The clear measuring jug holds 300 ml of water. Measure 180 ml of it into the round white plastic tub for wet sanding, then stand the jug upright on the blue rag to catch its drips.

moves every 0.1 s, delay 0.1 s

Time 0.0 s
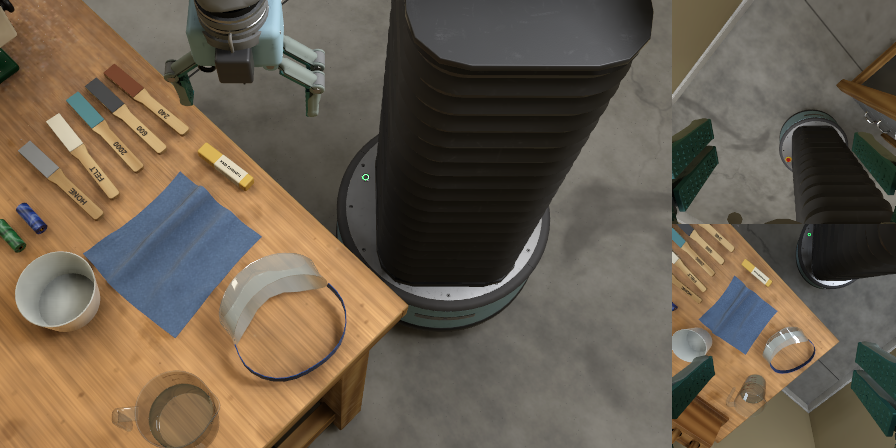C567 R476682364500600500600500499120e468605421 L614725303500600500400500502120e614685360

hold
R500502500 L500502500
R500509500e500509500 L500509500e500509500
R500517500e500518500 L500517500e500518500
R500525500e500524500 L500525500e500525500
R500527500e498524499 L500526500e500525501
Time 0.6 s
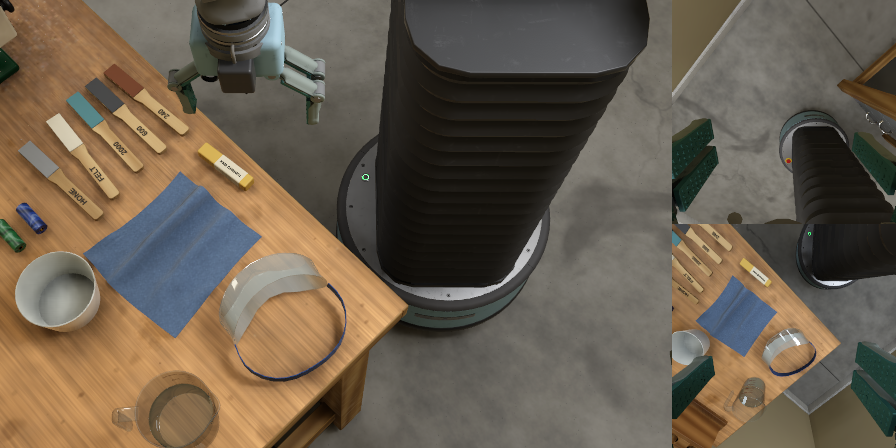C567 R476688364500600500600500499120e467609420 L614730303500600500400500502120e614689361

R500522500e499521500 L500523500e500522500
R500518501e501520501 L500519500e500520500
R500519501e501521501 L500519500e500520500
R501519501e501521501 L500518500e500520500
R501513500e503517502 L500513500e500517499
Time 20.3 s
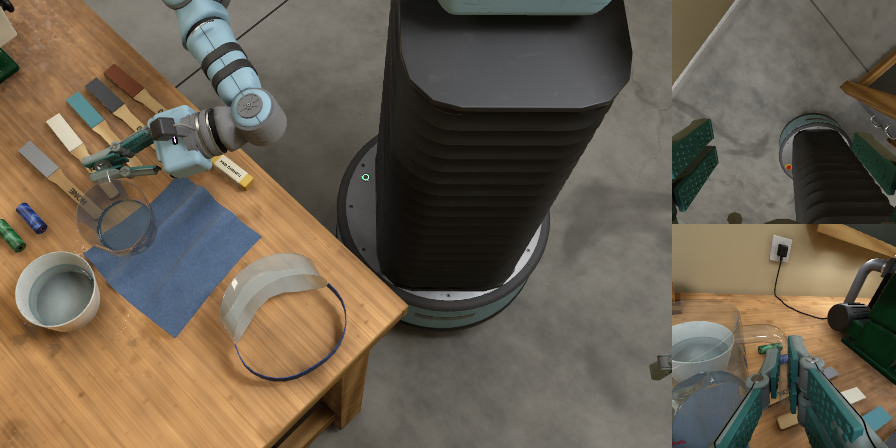C567 R420743375406528482477481595007e450728440 L613745303500600500400500502120e614705360

R523510502485502496500
R527512502488500497500
R525515501493498498500
R519519500496497499500
R511521500
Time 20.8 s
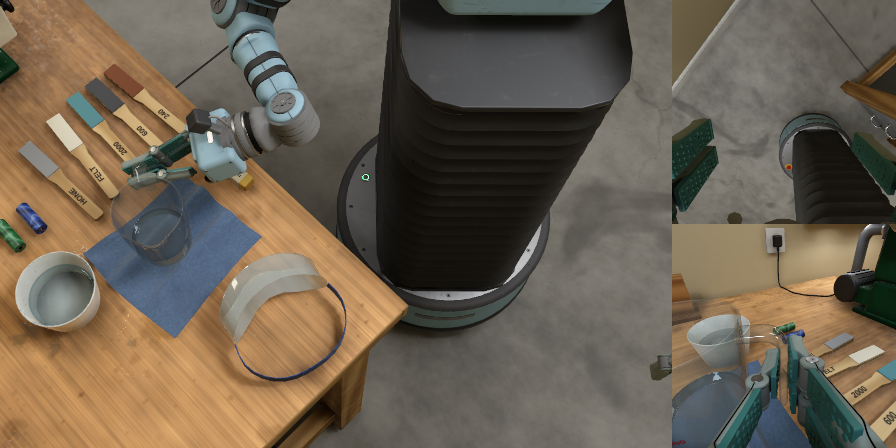C567 R432750376407529478478503597007e466743444 L614745303500600500400500502120e614705360

R505519500500498499500
R501514500
R500509501
R501505501
hold
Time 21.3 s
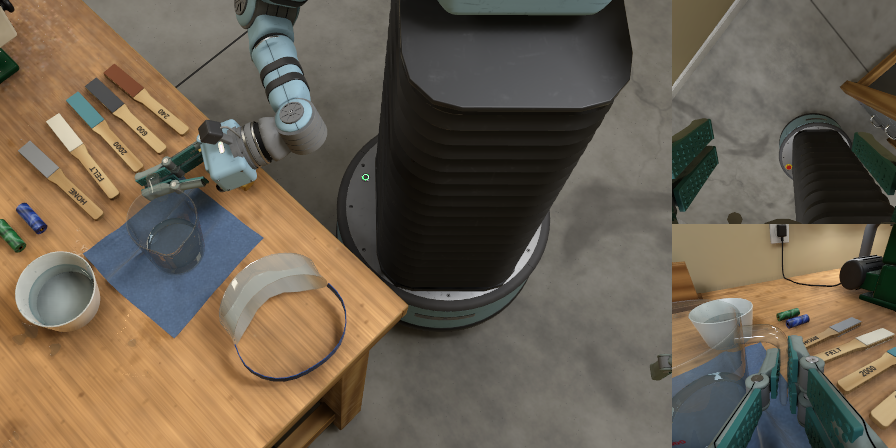C567 R434758376408529476476504597007e474747448 L614745303500600500400500502120e614705360

R500500500
hold
hold
hold
hold
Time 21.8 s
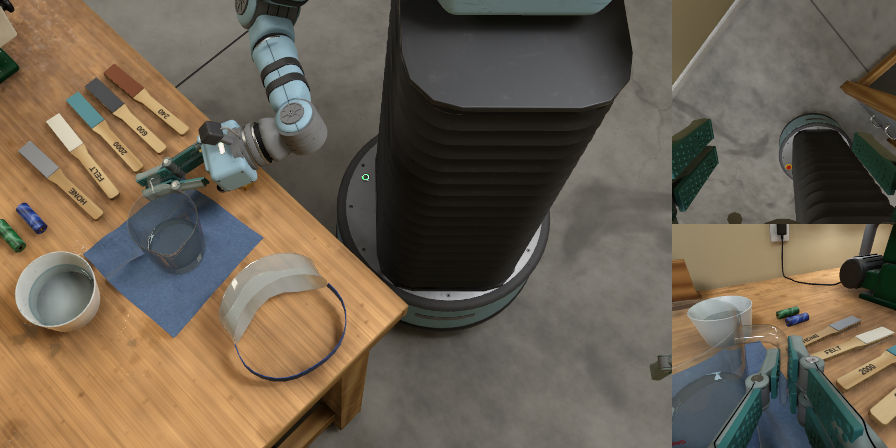C567 R434758376408530476476503597007e474747448 L614745303500600500400500502120e614705360

R500500500
hold
hold
R499500500500500500512
hold
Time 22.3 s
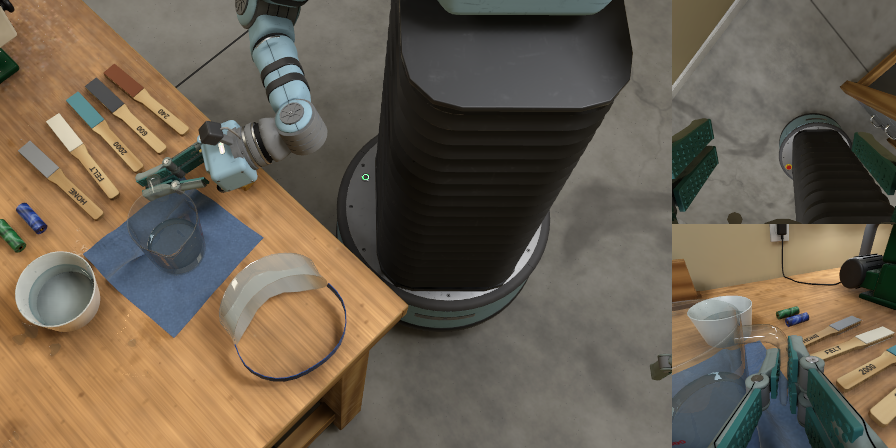C567 R434758376408529476476503597007e474747448 L614745303500600500400500502120e614705360

hold
hold
R503499501
R506498502
R512496504
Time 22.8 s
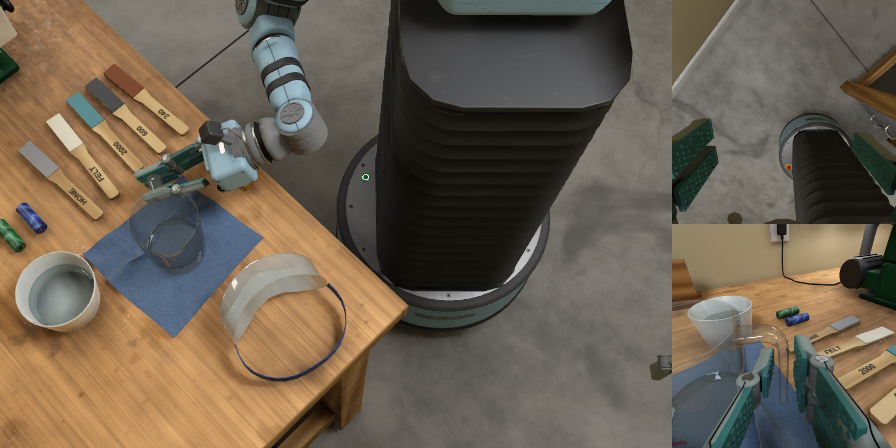C567 R434758376408530476476503597019e474747448 L613745303500600500400500502120e614705360

R519494505
R525492507
R530488508
R532485509
R532484509
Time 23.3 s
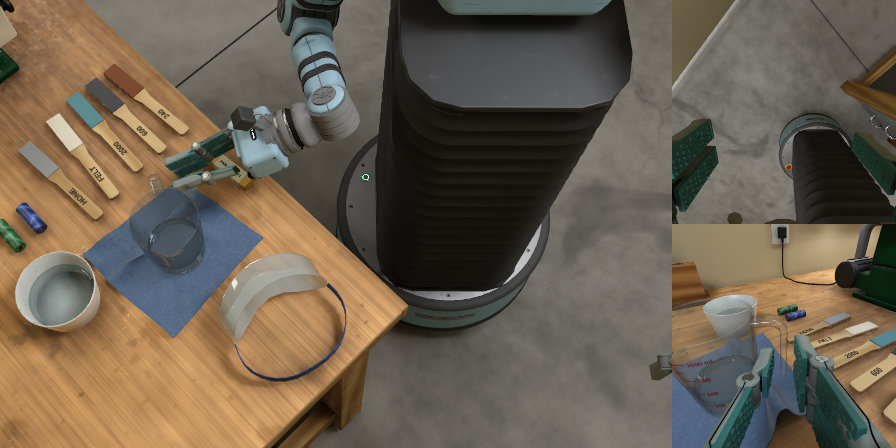C567 R447753379408530476475503597019e489753450 L613745303500600500400500502120e614705360

R528485508499500501540
R520488506499500501540
R511493503500500501540
R504497501500500501540
R500500500500500501540
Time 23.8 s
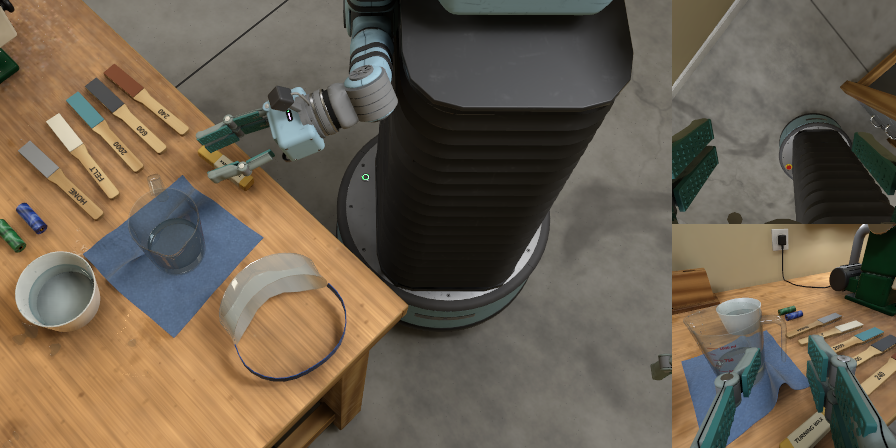C567 R458748382408530476476503597055e514756450 L614745303500600500400500502120e614705360

R500501500500500500540
R500500500500500500540
hold
hold
hold
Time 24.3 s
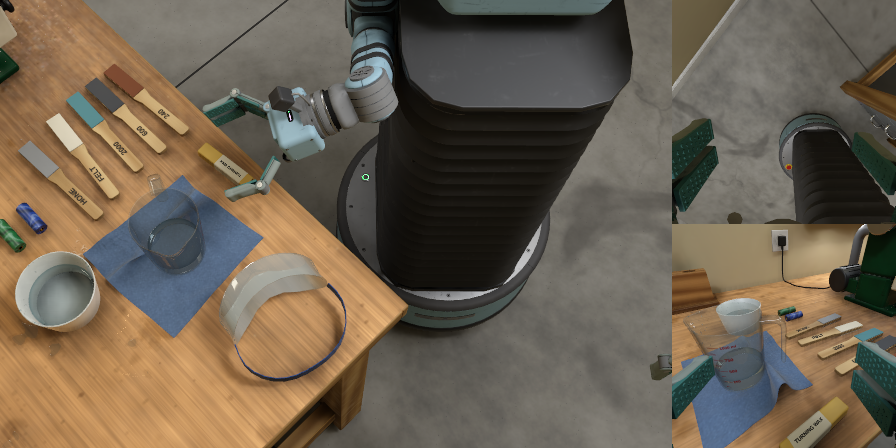C567 R458748382408529476476503597120e515756450 L614745303500600500400500502120e614705360

hold
hold
hold
hold
hold
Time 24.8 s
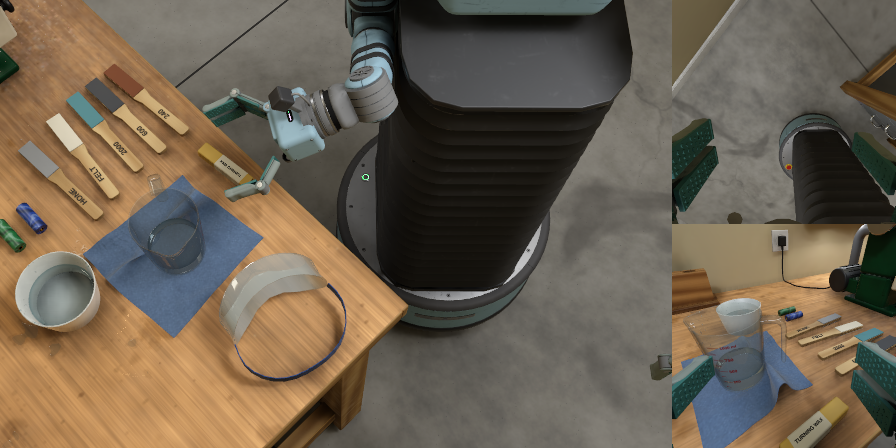C567 R458748382408529476476503597120e515756450 L614745303500600500400500502120e614705360

hold
hold
hold
hold
hold
